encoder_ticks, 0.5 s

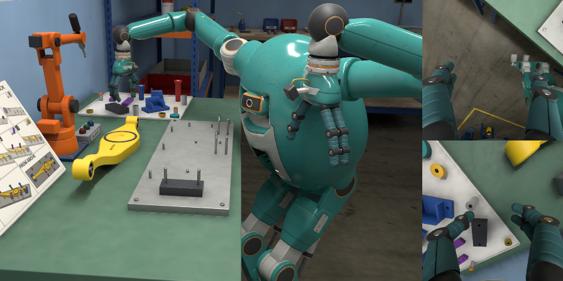R joints 87 115 -74 96 109 -78 -22, 403 -555 904, -1 1 -100, 91 42 0, 66, tips 0 -42 146, 12 41 147, -12 41 147. L joints 129 129 -82 120 -67 107 -68, 300 466 1035, -1 -1 -100, 0 -100 1, 126, tips 0 75 145, 12 -74 147, -12 -74 147. Torso joints 397. Base. Camera 843 1087 1330, -42 -84 -34, -90 44 3
3042,3355,1201,3146,3284,1160,1798,66,0,-42,146,12,41,147,-12,41,147,3514,3520,1116,3418,1282,3264,1270,126,0,75,145,12,-74,147,-12,-74,147,397,0,0,2048

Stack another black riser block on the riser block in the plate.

2990,3285,1180,2821,3327,1141,1599,66,0,-42,146,12,41,147,-12,42,147,3514,3520,1116,3418,1282,3264,1269,126,0,75,145,12,-74,147,-12,-74,147,397,0,0,2048
